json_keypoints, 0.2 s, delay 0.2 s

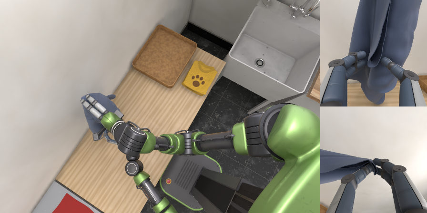R 641 -49 665, 98 -17 5, -5 1 100, 0, tips 0 -5 146, 12 7 148, -12 6 147. L 613 -5 331, 99 -14 0, -14 -99 0, 36, tips 0 27 145, 12 -26 147, -12 -26 147. Base. Camera 319 -15 1373, 12 -20 -97, -86 -51 0
{"right": {"points": [522.9, -28.4, 659.5, 641.4, -49.0, 655.4, 640.5, -48.8, 675.4], "thumb": [0.0, -5.4, 146.1], "index": [11.5, 7.4, 147.6], "middle": [-11.5, 5.8, 146.5]}, "left": {"points": [494.5, 11.8, 330.7, 609.4, -32.5, 331.3, 617.2, 22.4, 331.4], "thumb": [0.0, 26.7, 145.2], "index": [11.5, -25.5, 146.7], "middle": [-11.5, -26.3, 146.6]}, "base": [0.0, 0.0, 0.000]}

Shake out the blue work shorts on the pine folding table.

{"right": {"points": [522.9, -28.3, 659.7, 641.5, -48.9, 655.9, 640.5, -48.7, 675.9], "thumb": [0.0, 26.6, 124.4], "index": [11.5, -18.8, 133.0], "middle": [-11.5, -17.3, 133.0]}, "left": {"points": [494.3, 11.7, 330.8, 609.2, -32.6, 331.4, 617.0, 22.3, 331.5], "thumb": [0.0, 26.7, 145.0], "index": [11.5, -26.1, 147.4], "middle": [-11.5, -25.9, 147.3]}, "base": [0.0, 0.2, 0.000]}
